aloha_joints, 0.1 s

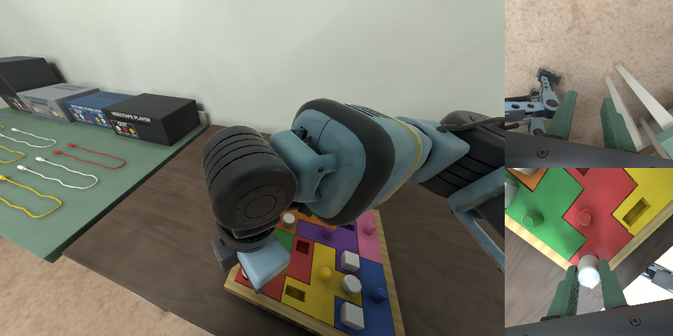R joints 131 14 -81 121 99 -96 -12, 352 -4 65, 0 -1 -100, -86 -50 0, 24. L joints 121 135 -62 137 112 -104 -69, 171 503 113, 0 -1 -100, 96 26 0, 31. Torso joints 267. Base. Head -3 40. Camera 240 -4 377, 76 -4 -65, -5 -100 0
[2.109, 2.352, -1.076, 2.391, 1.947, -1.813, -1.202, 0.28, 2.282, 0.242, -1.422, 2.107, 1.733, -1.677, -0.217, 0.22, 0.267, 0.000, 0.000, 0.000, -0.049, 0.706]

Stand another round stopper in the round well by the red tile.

[2.109, 2.352, -1.073, 2.390, 1.949, -1.815, -1.202, 0.28, 2.280, 0.241, -1.426, 2.111, 1.728, -1.673, -0.215, 0.01, 0.267, 0.000, 0.000, 0.000, -0.047, 0.706]
